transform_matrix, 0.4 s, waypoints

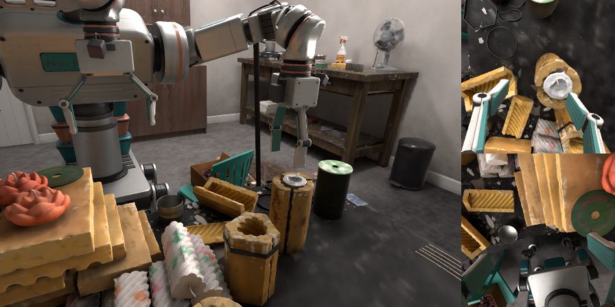R 529 30 886, 0 0 -100, 0 -100 0, 144. L 683 384 825, -1 0 -100, 99 -11 -1, 94. Camera 1162 -22 1071, -82 44 -38, 46 89 2
right matrix: 1.000 0.000 0.000 0.529 0.000 -1.000 -0.001 0.030 0.000 0.001 -1.000 0.886; gripper: 0.144
left matrix: 0.108 0.994 -0.007 0.683 0.994 -0.108 0.001 0.384 0.000 -0.008 -1.000 0.825; gripper: 0.094

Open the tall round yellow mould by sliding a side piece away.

right matrix: 1.000 -0.001 -0.001 0.529 -0.001 -1.000 0.000 0.029 -0.001 0.000 -1.000 0.887
left matrix: 0.205 0.979 -0.001 0.717 0.979 -0.205 -0.001 0.347 -0.002 -0.001 -1.000 0.819; gripper: 0.095
